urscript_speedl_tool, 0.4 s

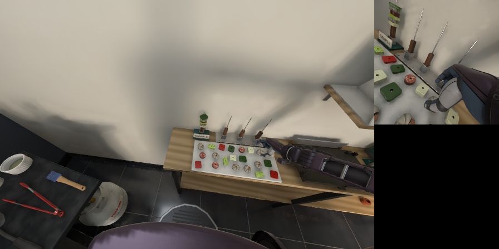R 369 583 297, -27 95 14, -9 -17 98, 30, tips 13 10 104, 13 69 106, 5 37 62, -9 34 56, -18 33 50. Base. Head 8 52. Camera 648, 0 79 62, 100 0 0

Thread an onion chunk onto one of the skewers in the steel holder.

speedl(in_tool([0.007, 0.029, 0.025, 0.20, 0.15, 0.30]), a=5)
rq_move(160)
set_thumb([0.000, 0.000, 0.000])
set_index([0.000, 0.000, 0.000])
set_middle([0.000, 0.000, 0.000])
set_ring([0.000, 0.000, 0.000])
set_little([0.000, 0.000, 0.000])
set_base([0.000, 0.000, 0.000])
set_head([0.00, 0.00])
